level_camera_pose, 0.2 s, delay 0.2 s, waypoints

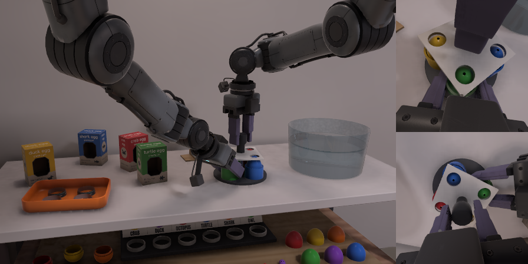R 116 264 949, 0 100 0, -76 0 -66, 40. L 87 339 914, 50 64 58, 75 0 -66, 48. Base. Camera 371, 0 25 97, 100 0 0
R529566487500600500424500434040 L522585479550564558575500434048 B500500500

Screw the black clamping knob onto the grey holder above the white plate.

R529566487500600500469500405000 L522585479550564558575500434040 B501500500
